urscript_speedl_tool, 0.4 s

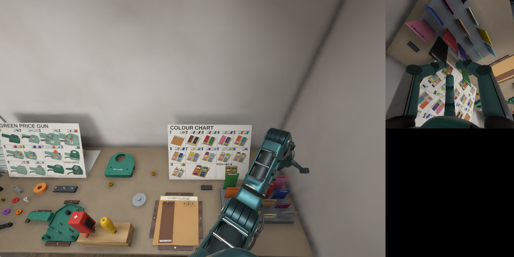R 309 625 409, -8 99 8, -95 -5 -32, 28, tips 0 -22 152, 20 11 153, -19 11 153. Base. Head -55 43. Camera 841, 0 68 73, 100 0 0

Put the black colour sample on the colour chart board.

speedl(in_tool([-0.031, -0.055, 0.009, 0.32, 0.40, -0.40]), a=5)
rq_move(206)
set_thumb([0.000, 0.000, 0.000])
set_index([0.000, 0.000, 0.000])
set_middle([0.000, 0.000, 0.000])
set_base([0.000, 0.000, 0.000])
set_head([0.00, 0.00])
